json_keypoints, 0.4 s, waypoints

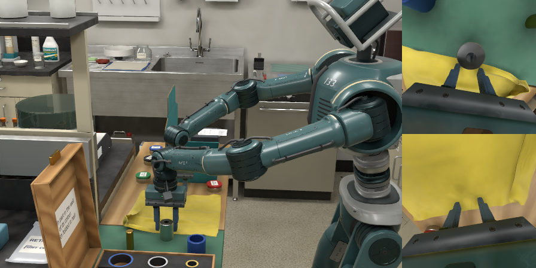R 560 -73 14, 2 -9 -100, 100 7 1, 40. L 560 134 14, 0 0 -100, 100 0 0, 40. Base. Camera 330 1457 760, 9 -94 -33, -99 -10 1
{"right": {"points": [558.4, -62.0, 133.8, 530.4, -75.3, 14.0, 590.1, -71.3, 14.6]}, "left": {"points": [560.2, 134.0, 133.7, 589.9, 134.2, 13.7, 530.1, 134.4, 13.8]}, "base": [0.0, 0.0, 0.000]}

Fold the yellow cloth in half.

{"right": {"points": [558.3, -62.9, 129.2, 530.2, -76.3, 9.5, 589.9, -72.3, 10.0]}, "left": {"points": [560.4, 134.1, 129.6, 590.0, 134.3, 9.5, 530.1, 134.5, 9.7]}, "base": [0.1, 0.0, 0.000]}
